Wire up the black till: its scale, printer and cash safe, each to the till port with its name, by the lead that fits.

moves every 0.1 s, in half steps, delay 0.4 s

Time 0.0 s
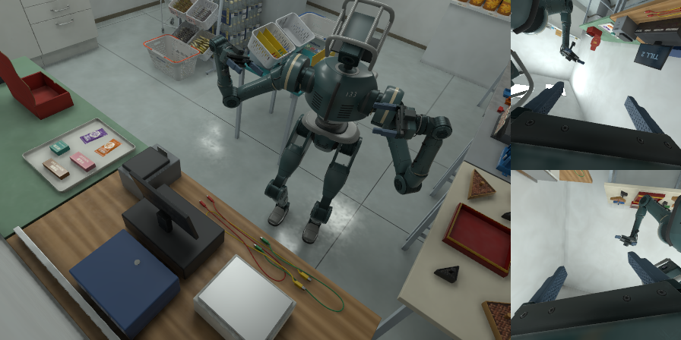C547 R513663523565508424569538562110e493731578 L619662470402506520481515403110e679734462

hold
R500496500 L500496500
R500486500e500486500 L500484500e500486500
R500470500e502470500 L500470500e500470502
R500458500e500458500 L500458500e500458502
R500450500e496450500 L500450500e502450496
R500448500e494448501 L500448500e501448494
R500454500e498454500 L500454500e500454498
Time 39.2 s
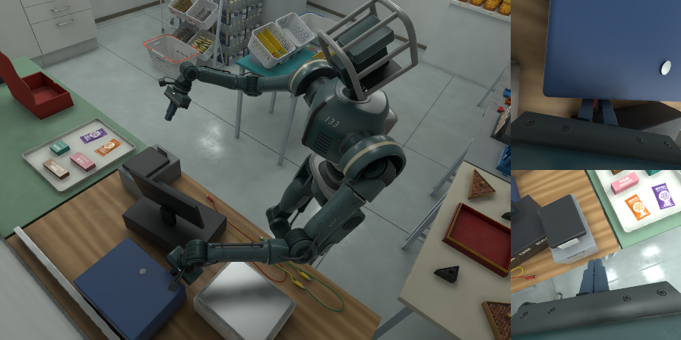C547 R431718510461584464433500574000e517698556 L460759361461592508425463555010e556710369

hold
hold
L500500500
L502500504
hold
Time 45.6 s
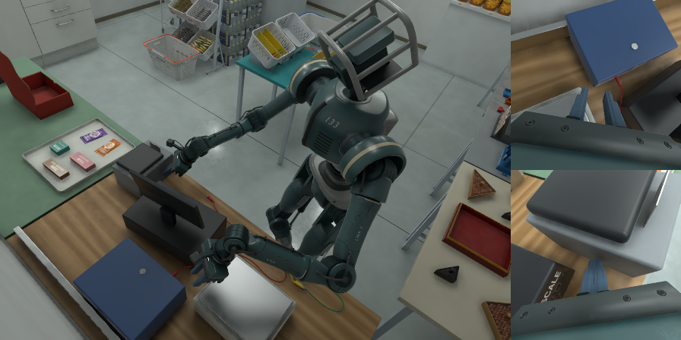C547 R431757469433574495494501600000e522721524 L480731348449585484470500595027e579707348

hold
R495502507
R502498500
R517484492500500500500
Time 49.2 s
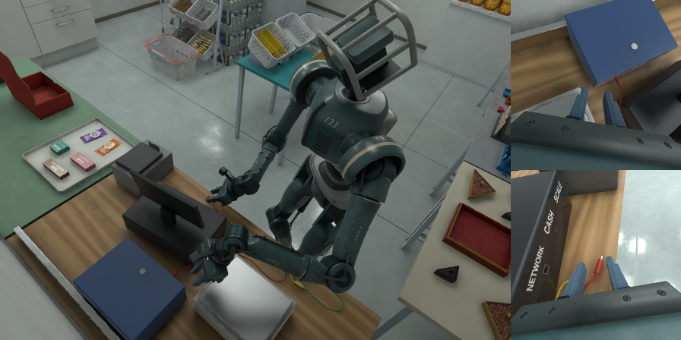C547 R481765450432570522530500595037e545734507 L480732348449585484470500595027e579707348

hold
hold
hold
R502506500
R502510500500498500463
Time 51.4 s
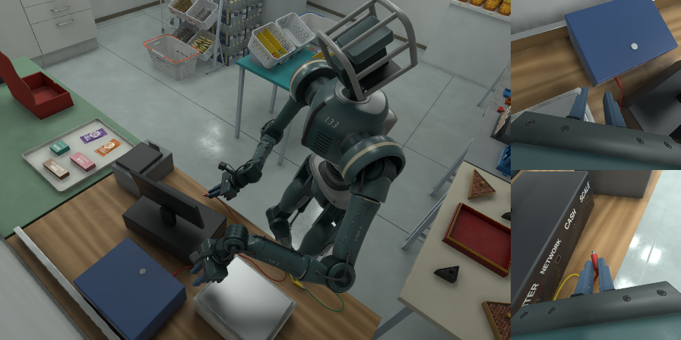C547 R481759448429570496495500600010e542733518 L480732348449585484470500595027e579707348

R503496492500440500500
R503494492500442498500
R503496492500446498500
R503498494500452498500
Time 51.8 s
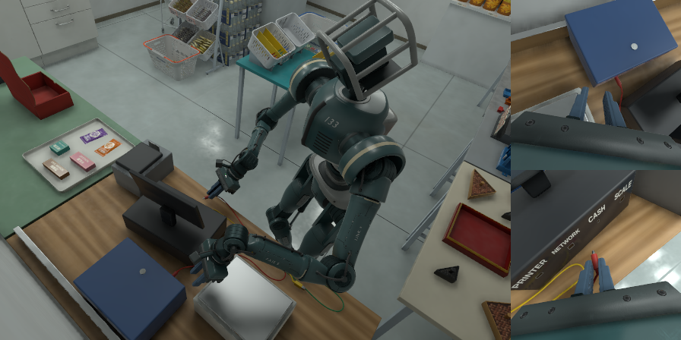C547 R481758446438571467452500588010e535727534 L480732348449585484470500595027e579707348

R503498496500464500500
R502498498500478500500
R500498500500488500500
R500500500
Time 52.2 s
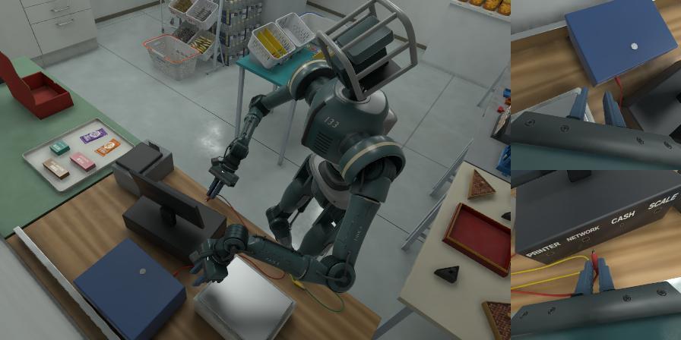C547 R482757444457571444420500560010e527717546 L480732348449585484470500595027e579707348

hold
hold
hold
R487500508
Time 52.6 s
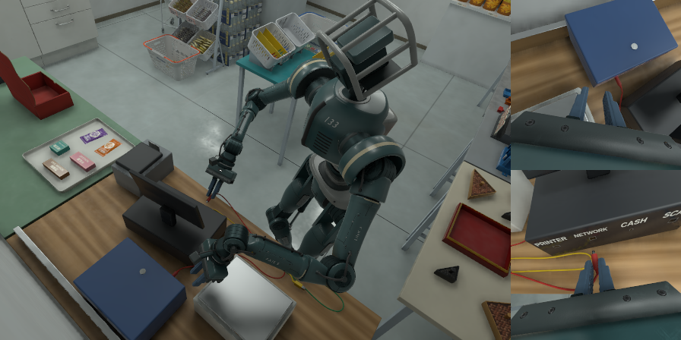C547 R482757443466570438412500547010e522711549 L480732348449585484470500595027e579707348

R469502514
R446506523
R431508527
R422504520498500500500
R426500507e468474486
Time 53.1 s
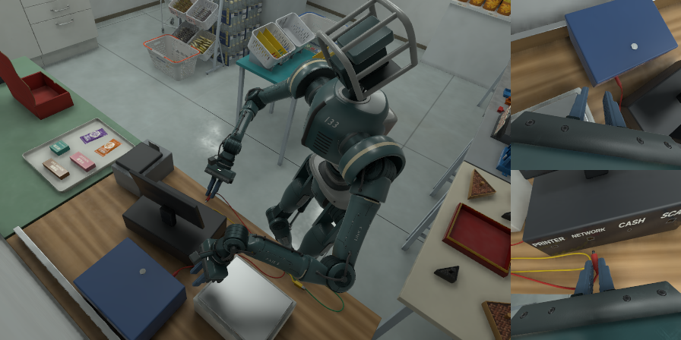C547 R480757444466571438412500548010e522711549 L480732348449585484470500595027e579707348

R453498496
R479498492
hold
R500500498
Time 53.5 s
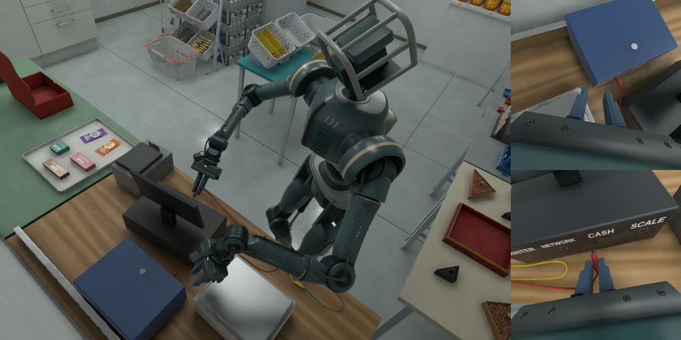C547 R465758448466570437412500547010e517706549 L480731348449585484470500595027e579707348

hold
hold
R500500500
R495500493
R490502485
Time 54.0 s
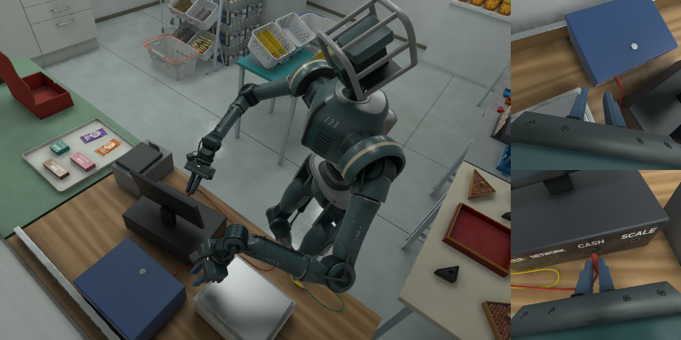C547 R461758447466570437412500548010e514704546 L480732348449585484470500595027e579707348

R490500481
R489498477498500502500
hold
hold
hold
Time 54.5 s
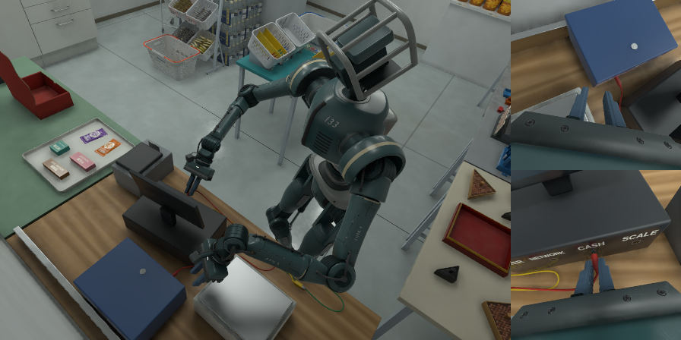C547 R460758446466570437412500548010e513704545 L480731348449585484470500595027e579707348

R492496483
hold
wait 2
R492494483
hold
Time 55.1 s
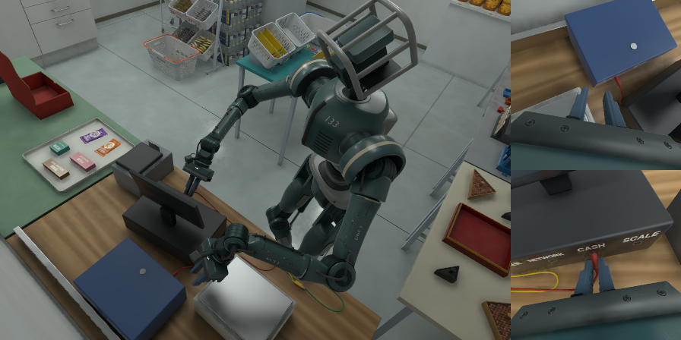C547 R460759445467571438412500548010e513705544 L480731348449585484470500595027e579707348

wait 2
R497494494
R502494502
R506496503
R506496501
R506498499
R504498498
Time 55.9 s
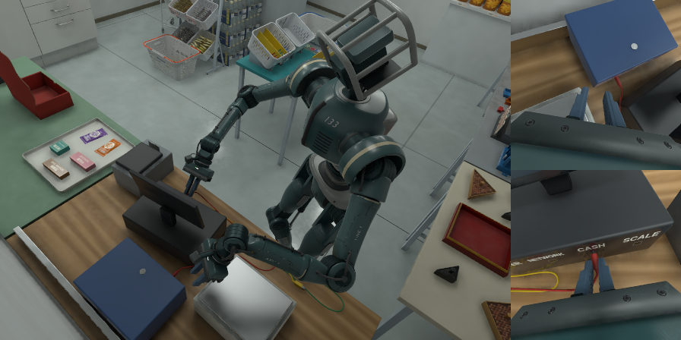C547 R460759445466571438412500547010e513705544 L480732348449585484470500595027e579707348

R502498496
R501498492
R499498490
R499500490
R499500490498498500500
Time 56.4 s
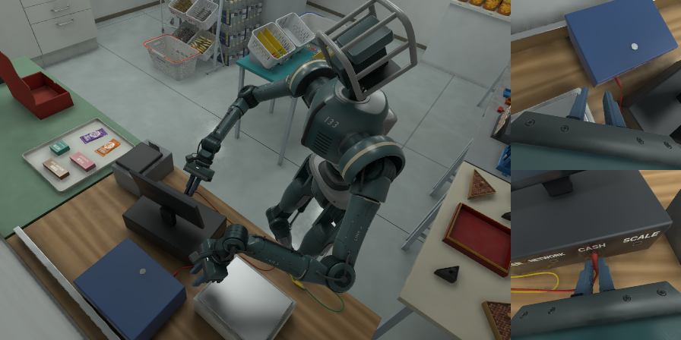C547 R460758445465570437412500548010e514705545 L480732348449585484470500595027e579707348

hold
hold
R502498496
R504498502
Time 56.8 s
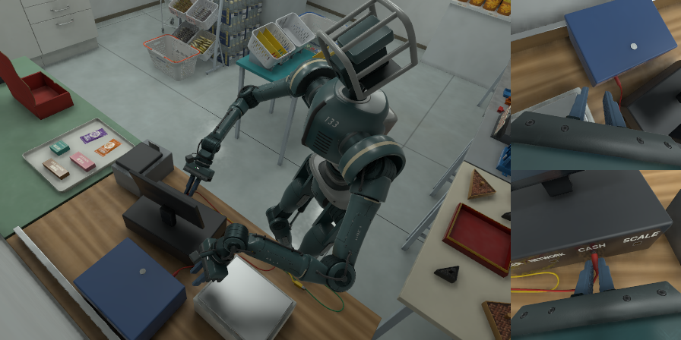C547 R460758445466570438412500548010e513705544 L480731348449585484470500595027e579707348

R504498503
R502498504
R500498502
R500498500
R498498498
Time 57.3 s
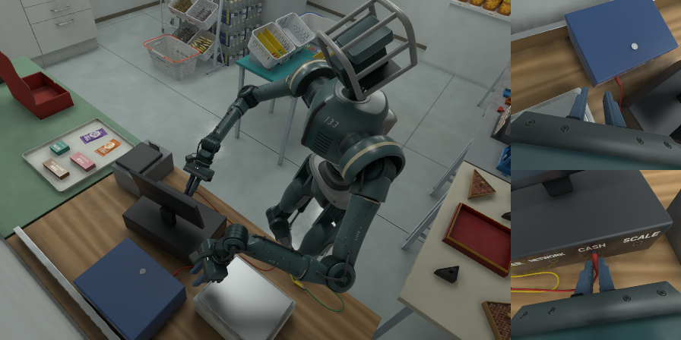C547 R460758445466570437412500548010e513705545 L480732348450585484470500595027e579707348

R495498495
R495498493
R495498491
hold
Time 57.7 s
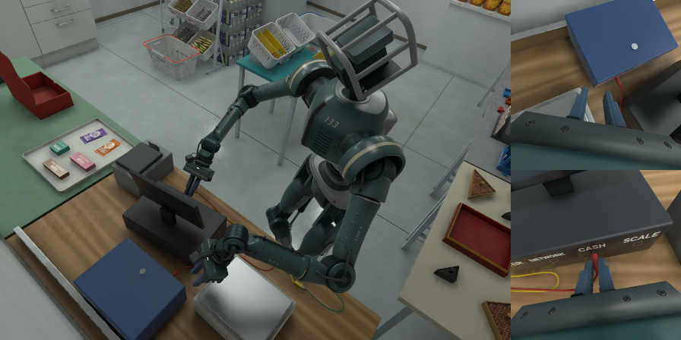C547 R460758445466570437412500547010e513705545 L480732348449585484470500595027e579707348

hold
R498498498
R500498504
R501496506
R500494504
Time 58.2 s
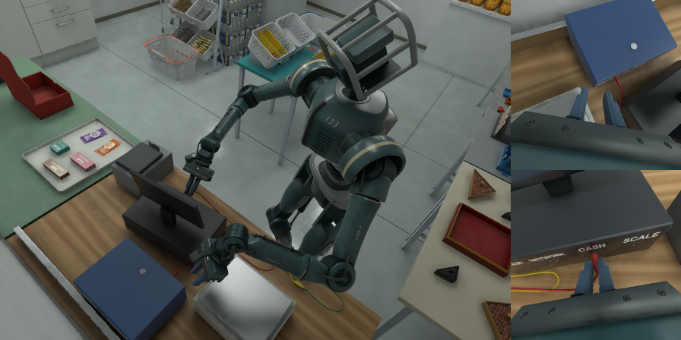C547 R460758445467570437412500547010e513705544 L480731348449585484470500595027e579707348

R500494502
R498494500
R498496498
R495496495
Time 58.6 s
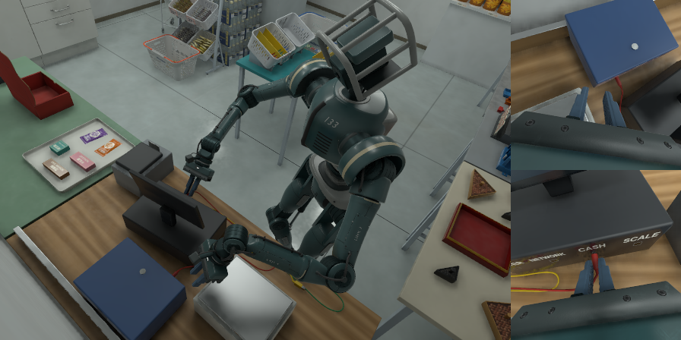C547 R460758445466570437412500547010e513705545 L480732348449585484470500595027e579707348

R495496493
R493496491
hold
hold
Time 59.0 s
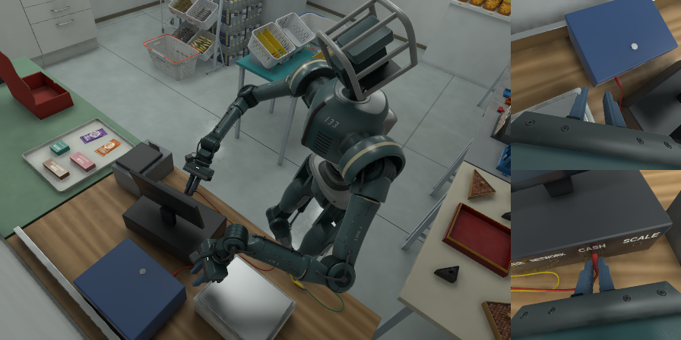C547 R460758445467570437412500547010e513704545 L480732348449585484470500595027e579707348

R498496498
R500496504
R499500506
R497502506
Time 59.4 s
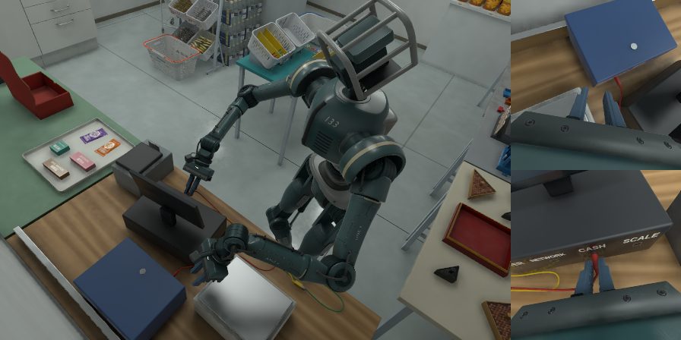C547 R460758445467571437412500547010e513704544 L480731348449585484470500595027e579707348

R497504504
R494502503
R494502499
R492502497
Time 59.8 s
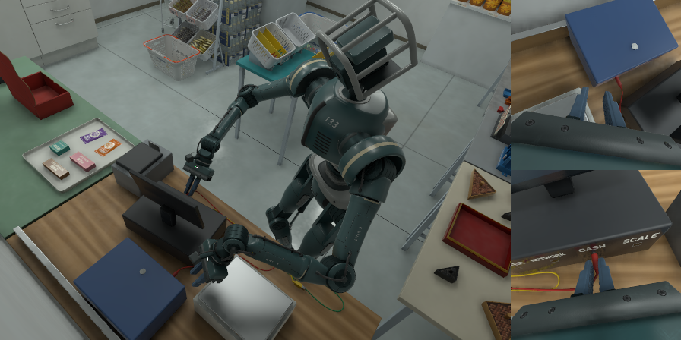C547 R460758445467569436412500547010e513704545 L480732348449585484470500595027e579707348

R491502495
R489502493
hold
hold
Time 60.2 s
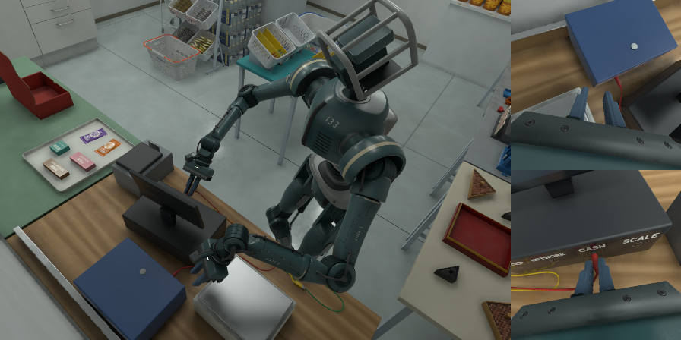C547 R460758445467570436411500547010e513704545 L480731348449585484470500595027e579707348

R494502501
R499502506
R503504506
R506506501
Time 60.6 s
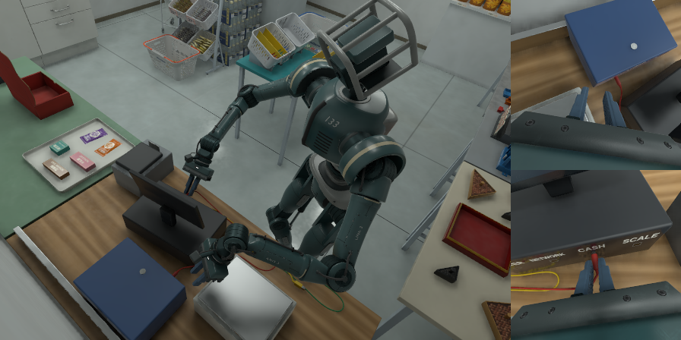C547 R460758445467570437411501546010e513704544 L480731348449585484470500595027e579707348

R506506499
R504506498
R503506496
R501504492
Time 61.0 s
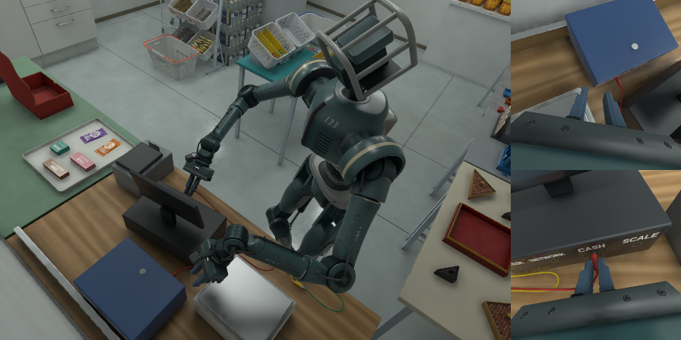C547 R460758445466569436412500547010e513705545 L480732348449585484470500595027e579707348

R499504490
hold
R499502490
hold
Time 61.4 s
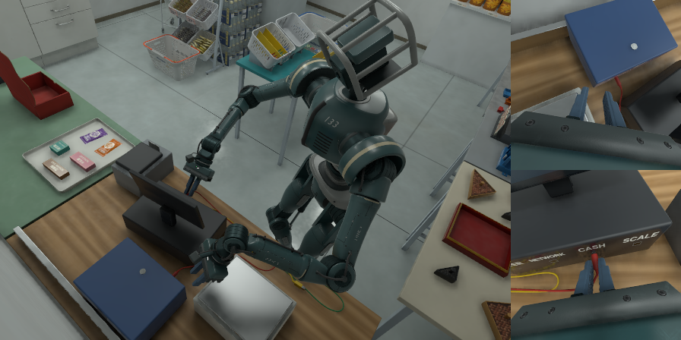C547 R460758445465569437412500548010e514705545 L480731348449585484470500595027e579707348

hold
R495502491
hold
R493502491
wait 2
